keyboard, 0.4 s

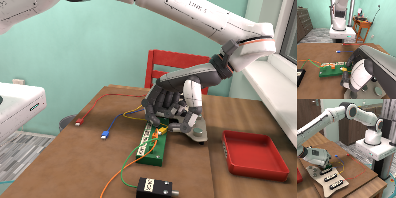R 54 304 517, -26 89 -38, -83 0 56, 10, tips 24 44 155, 25 89 157, 8 62 105, -14 57 94, -30 55 84. Base. Camera 1106, 2 40 92, 100 -6 0

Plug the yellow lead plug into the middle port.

> a1 f5 s1 x1
